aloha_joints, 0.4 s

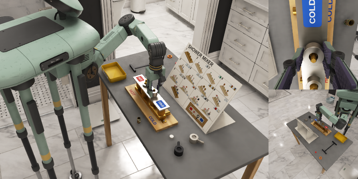R joints -8 108 72 123 65 94 -8, 422 -313 135, 0 0 -100, -94 35 0, 36. Torso joints 618. Base. Camera -396 -980 1022, 55 54 -64, 70 -71 0
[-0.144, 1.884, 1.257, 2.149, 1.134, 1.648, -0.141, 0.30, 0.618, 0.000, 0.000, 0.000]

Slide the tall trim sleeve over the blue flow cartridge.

[-0.145, 1.877, 1.269, 2.158, 1.146, 1.639, -0.144, 0.26, 0.618, 0.000, 0.000, 0.000]
